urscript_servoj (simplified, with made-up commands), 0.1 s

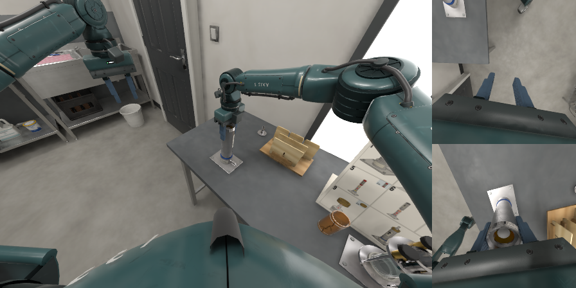R joints 100 5 -113 60 -69 77 5, 555 -22 171, 0 0 -100, 71 -70 0, 50. L joints 101 45 -82 72 93 -108 63, 539 320 329, 0 0 -100, -58 81 0, 40. Torso joints 419. Base. Head 3 45. Camera 110 4 550, 71 4 -70, 5 -100 0
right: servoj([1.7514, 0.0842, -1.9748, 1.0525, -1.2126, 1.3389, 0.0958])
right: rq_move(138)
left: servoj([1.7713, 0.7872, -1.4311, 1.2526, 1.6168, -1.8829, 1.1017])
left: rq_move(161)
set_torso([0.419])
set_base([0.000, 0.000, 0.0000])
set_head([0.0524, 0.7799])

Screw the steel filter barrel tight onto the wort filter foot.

right: servoj([1.7721, 0.0803, -2.0066, 1.0657, -1.1899, 1.3041, 0.5798])
right: rq_move(154)
left: servoj([1.7710, 0.7879, -1.4309, 1.2520, 1.6169, -1.8824, 1.1004])
set_base([0.000, 0.000, 0.0004])
